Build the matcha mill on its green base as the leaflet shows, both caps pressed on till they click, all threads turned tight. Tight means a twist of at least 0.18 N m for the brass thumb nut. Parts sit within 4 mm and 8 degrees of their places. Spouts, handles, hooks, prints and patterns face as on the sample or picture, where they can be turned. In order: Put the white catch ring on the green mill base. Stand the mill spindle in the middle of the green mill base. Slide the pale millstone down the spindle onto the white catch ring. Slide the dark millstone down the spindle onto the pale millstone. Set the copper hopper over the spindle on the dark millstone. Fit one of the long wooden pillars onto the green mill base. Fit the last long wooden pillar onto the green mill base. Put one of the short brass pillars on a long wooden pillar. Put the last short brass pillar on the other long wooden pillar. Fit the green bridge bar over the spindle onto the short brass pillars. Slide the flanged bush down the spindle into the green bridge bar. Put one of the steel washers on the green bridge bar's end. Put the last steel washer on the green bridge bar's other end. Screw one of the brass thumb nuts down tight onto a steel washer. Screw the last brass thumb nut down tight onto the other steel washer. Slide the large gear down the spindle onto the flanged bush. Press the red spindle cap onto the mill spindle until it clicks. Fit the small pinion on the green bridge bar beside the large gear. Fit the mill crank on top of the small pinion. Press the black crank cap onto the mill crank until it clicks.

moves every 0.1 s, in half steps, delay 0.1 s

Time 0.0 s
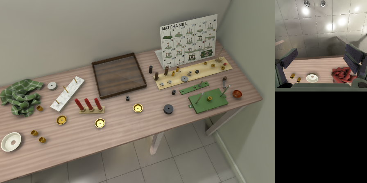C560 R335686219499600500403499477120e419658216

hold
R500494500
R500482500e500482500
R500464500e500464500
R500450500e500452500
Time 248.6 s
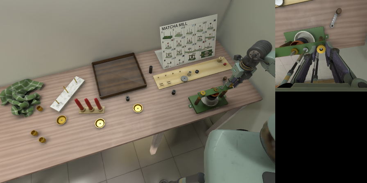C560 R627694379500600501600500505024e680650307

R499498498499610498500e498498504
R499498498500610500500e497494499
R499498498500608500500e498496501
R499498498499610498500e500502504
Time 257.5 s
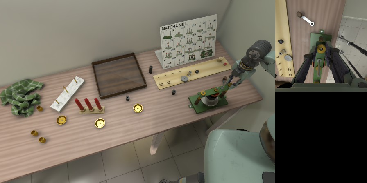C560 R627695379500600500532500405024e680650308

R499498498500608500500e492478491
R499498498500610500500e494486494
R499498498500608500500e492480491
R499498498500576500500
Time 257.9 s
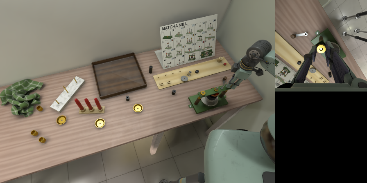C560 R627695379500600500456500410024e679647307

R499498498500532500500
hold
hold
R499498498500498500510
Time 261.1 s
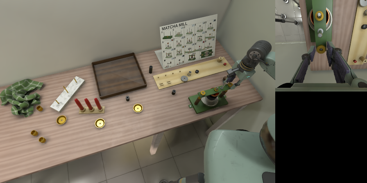C560 R627695379500600500465499594032e682658312

R500500500500384500500e500500500
R500500500500386500500e499500503
R500500500500386500500e501500502
R500500500500386500500e500498500
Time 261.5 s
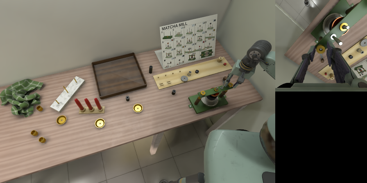C560 R627695379499600500407500537032e682658312

R500500500500386500500e500506504
R500500500500386500500
R500500500500422500500
R500500500500466500500
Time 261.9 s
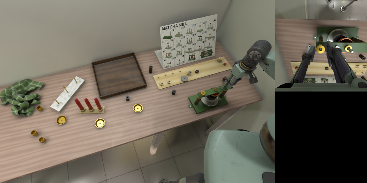C560 R627695379499600500408499460032e683661313

R500500500
R500500500500500500481
hold
hold
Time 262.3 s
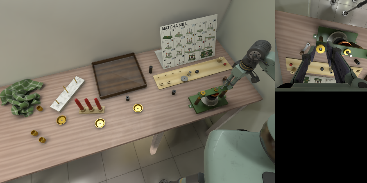C560 R627695379500600500411500454030e683663315

hold
hold
hold
R497500499498504501500
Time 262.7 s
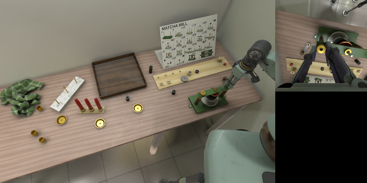C560 R628695379500600500411500454025e683663315

R497500499500536500500
R497500499500576500500e494460478
R497500499500602500500
R497500499500608500500
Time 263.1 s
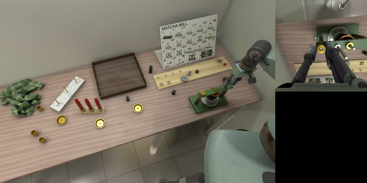C560 R628695379500600500401500486024e683659313

R497500499500612500500
R497500499500612500500e490468483
R497498499500610500500e495484491
R497498499500610500500e497492495
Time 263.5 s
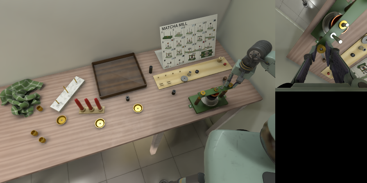C560 R628695379499600500415500552024e680651308

R497498499500612500500e500500500
R497498499502610499500e498494497
R497498499502612499500e500500500
R497498499500610500500e502506503
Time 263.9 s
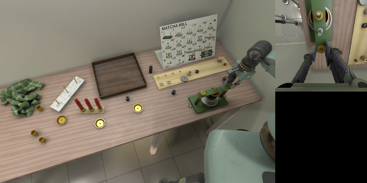C560 R628695379500600500486500599024e680650307

R498498501500610500500e500500500
R498498501500608500500e500500500
R498498501502610499500e500498500
R498498501502612499500e499496498
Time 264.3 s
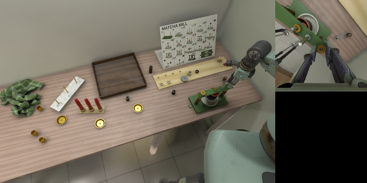C560 R627695379500600500560500580024e680650308

R498498501502610499500e500498500
R500498500502612499500e496492498
R500498500502610499500e499496498
R500498500502610499500e500506504
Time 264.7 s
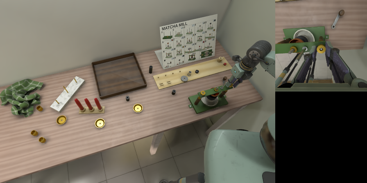C560 R627695379500600500599500514024e680649307

R500498500501608497500e499500503
R500498500499612498500e499498503
R499498498499610498500e498494501
R499498498499610498500e497494499
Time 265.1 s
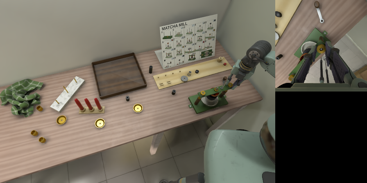C560 R627695379500600500580500440024e680650308

R499498498499610498500e498498501
R499498498499608498500e497494499
R499498498500610500500e498498501
R499498498500610500500e493482492
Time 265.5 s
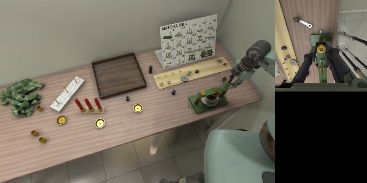C560 R627695379500600500515500401024e680649308

R499498498500610500500e494486494
R499498498500608500500e493482492
R499498498500576500500
R499498498500532500500
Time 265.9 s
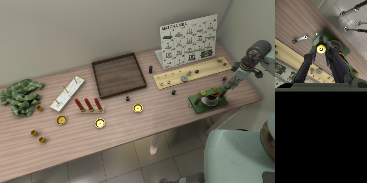C560 R628695379500600500443500418024e679647306

hold
hold
R499498498500500500510
R499498498500500500508
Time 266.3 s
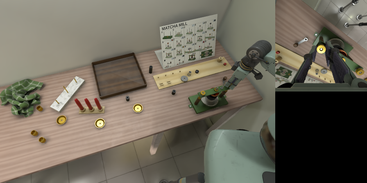C560 R628695379500600500437500422025e678645306

R499498498
hold
R500500500500498500500
R500500500500486500500
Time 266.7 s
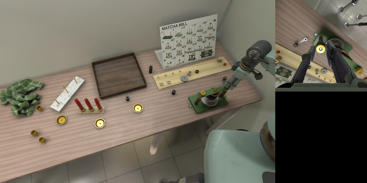C560 R627695379500600500437500422032e678645306

R500500500500470500500
R500500500500440500500
R500500500500412500500e517548525
R500502500500392500500
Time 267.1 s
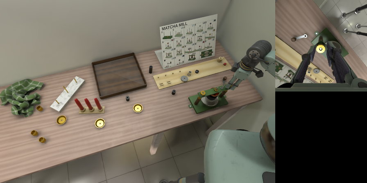C560 R627694379500600500463500407032e679648307

R498502501500390500500
R500500500499390498500e505528518
R500500500499390498500e502516512
R500500500500388500500e500500500
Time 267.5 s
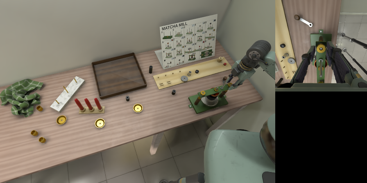C560 R627695379501600500540500408032e682658312

R500500500498390501500e499496498
R500500500500390500500e499498498
R500500500500390500500e499498498
R500500500500388500500e500502500
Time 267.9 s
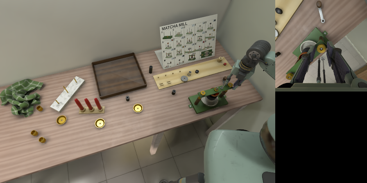C560 R627695379500600500593500463032e682658312

R500500500500388500500e499498498
R500500500500390500500e500500500
R500500500500390500500e500500500
R500500500498388501500e499496498
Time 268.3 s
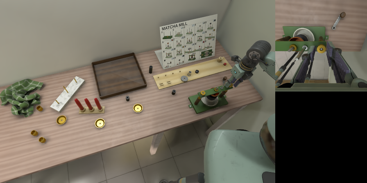C560 R627695379501600501595499531032e682658312

R500500500498390501500e500500500
R500500500500390500500e501498497
R500500500500390500500e502502499
R500500500500392500500e500502500
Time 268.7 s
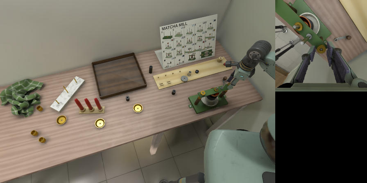C560 R627695379500600501535499594032e682658312

R500500500500390500500e499498498
R500500500500388500500e501504502
R500500500500390500500e500498500
R500500500498390501500e500498500
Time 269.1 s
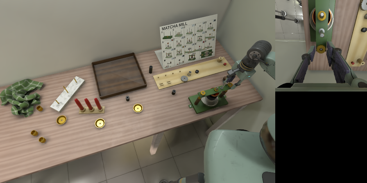C560 R627695379500600501459499591032e682658312

R500500500500388500500e498498501
R500500500500390500500e499496498
R500500500500390500500e500506504
R500500500500390500500e499502505
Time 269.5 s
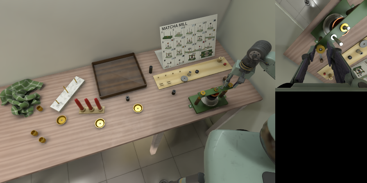C560 R627695379499600500406499535032e682658312

R500500500500392500500e501510506
R500500500500424500500
R500500500500466500500
hold
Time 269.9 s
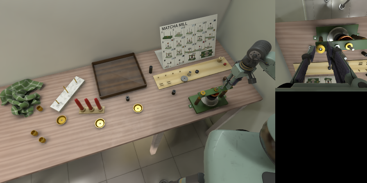C560 R627695379499600500403499474032e683660313

R500500500500500500481
R500500500
hold
hold
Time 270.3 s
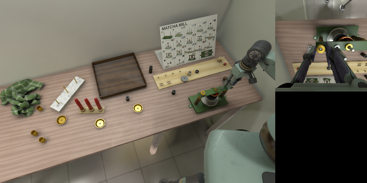C560 R628695379500600500404500473026e683660313

hold
hold
hold
hold
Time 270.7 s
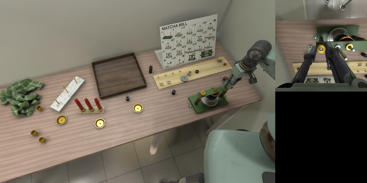C560 R628695379500600500404499473025e683660313

R497500499500502500500
R497500499500534500500
R497500499500576500500e491460480
R497500499500602500500
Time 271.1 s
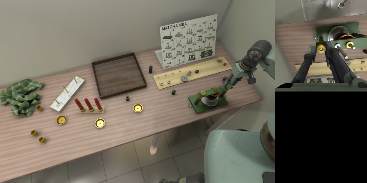C560 R628695379499600500401499489024e683659313

R497500499500608500500
R497500499500612500500e489464481
R497500499500608500500e496486493
R497500499500610500500e499498498
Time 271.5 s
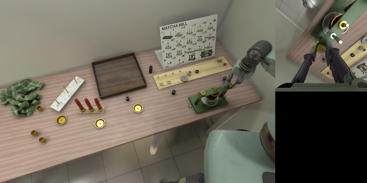C560 R628695379499600500420499560024e680650308

R497498499500610500500e500504504
R497498499500610500500e497496499
R497498499500608500500e500498500
R498498501500612500500e498496501
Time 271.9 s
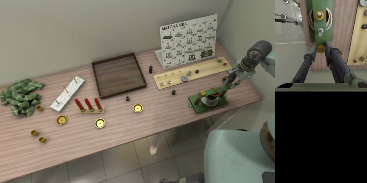C560 R628695379499600500485499599024e680650307

R498498501500608500500e498496501
R498498501500610500500e498498501
R498498501500610500500e497494499
R498498501500608500500e498498501
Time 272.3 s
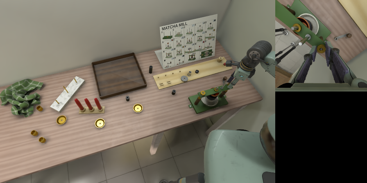C560 R627695379500600500558500581024e680650307

R500498500500608500500e501508506
R500498500499610498500e500502504
R499498498499608498500e500500504
R499498498501610497500e498496501
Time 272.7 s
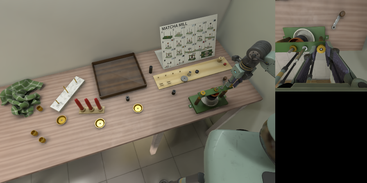C560 R627695379500600500599500517024e680650308

R499498498501606497500e497494499
R499498498499608498500e498498501
R499498498499608498500e496492500
R499498498499608498500e498496501
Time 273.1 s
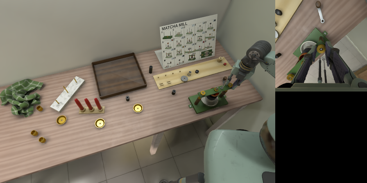C560 R627695379500600500582500443024e680650308

R499498498500604500500e497494502
R499498498500572500500e498496501
R499498498500532500500
hold
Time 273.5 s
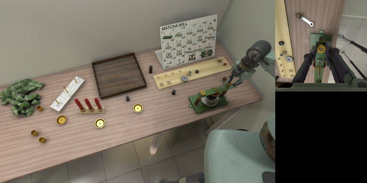C560 R628695379500600500536500407024e680649307

hold
R499498498500520500500e499500503
R499498498500542500500e502510508
R499498498500550500500
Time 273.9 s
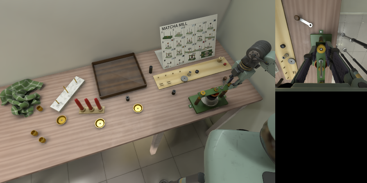C560 R628695379500600500526500403024e680649307

R499498498500548500500e495490496
R499498498500532500500
hold
hold
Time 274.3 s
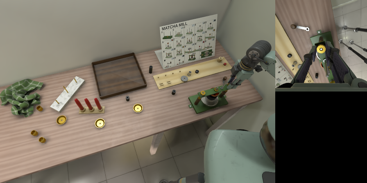C560 R628695379500600500499500400024e680649307

R499498498500502500510
R499498498500502500508
hold
hold
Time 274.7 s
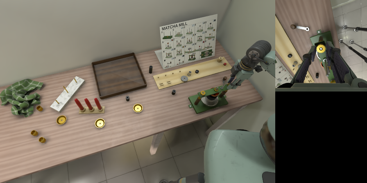C560 R627695379500600500499500400032e679648307

hold
hold
R499478498
R496452500
R484426509500496500500
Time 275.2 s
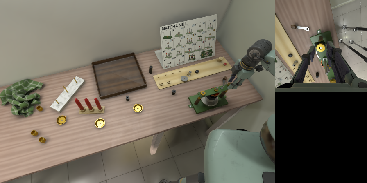C560 R627692379500600500498500400032e679648307

R468418521500492500533e474476543
R441442538500486500500e467486572
R420478553500482500500e458494593
R415520557500480500500e464522603
